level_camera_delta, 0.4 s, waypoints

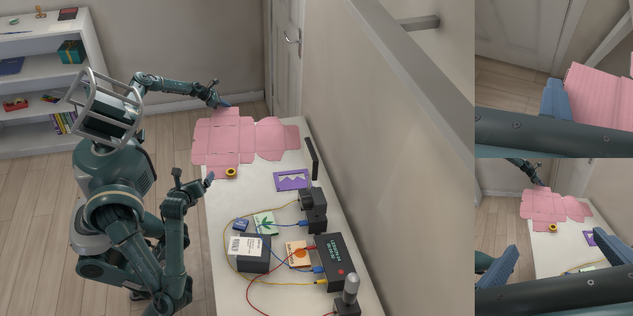R -206 1041 1018, 19 39 90, 92 -40 -2, 110. L -133 1344 1843, 75 65 16, 19 2 -98, 0. Base. Camera 1342, -4 68 73, 100 7 0

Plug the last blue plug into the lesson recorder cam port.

R500500500 L515501487 B500500500
